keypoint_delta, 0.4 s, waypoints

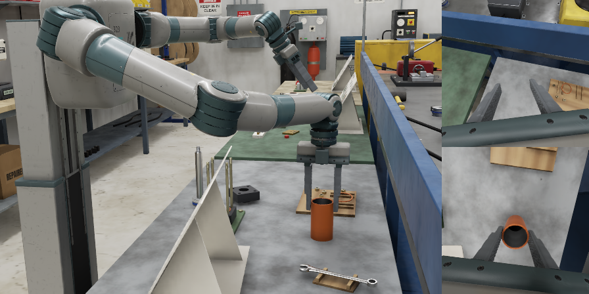R 251 473 1304, 0 100 -1, 96 0 -28, 57. L 301 228 1835, 56 82 9, 16 0 -99, 68. Base. Camera 561, -1 23 97, 100 3 0

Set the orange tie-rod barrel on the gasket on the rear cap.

R430373528506500500495500506 L500500500 B500500500
